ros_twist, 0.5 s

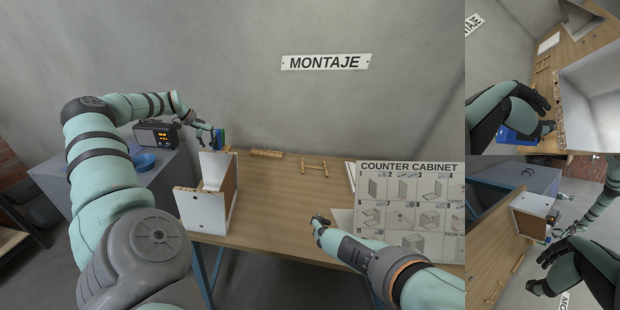R 337 125 286, 77 29 -57, -35 94 1, 30, tips 12 17 105, 17 60 105, 3 60 106. L 364 652 234, 0 0 -100, -94 33 0, 16, tips 13 -25 105, 20 -54 105, 5 -53 105. Base. Head 53 31. Camera 75 75 591, 49 68 -55, 80 -60 -4

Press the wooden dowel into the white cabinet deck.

right_twist: {linear: {x: 0.000, y: -0.001, z: 0.000}, angular: {x: 0.00, y: 0.00, z: 0.00}}
right_gripper: {position: 0.030}
right_thumb: {thumb_x: 0.000, thumb_y: 0.000, thumb_z: 0.000}
right_index: {index_x: 0.000, index_y: 0.000, index_z: 0.000}
right_middle: {middle_x: 0.000, middle_y: 0.000, middle_z: 0.000}
left_twist: {linear: {x: 0.002, y: 0.002, z: -0.016}, angular: {x: 0.00, y: 0.00, z: 0.00}}
left_gripper: {position: 0.016}
left_thumb: {thumb_x: 0.000, thumb_y: 0.000, thumb_z: 0.000}
left_index: {index_x: 0.000, index_y: 0.000, index_z: 0.000}
left_middle: {middle_x: 0.000, middle_y: 0.000, middle_z: 0.000}
cmd_vel: {linear: {x: 0.000, y: 0.000}, angular: {z: 0.000}}
head: {pan: 0.00, tilt: 0.00}
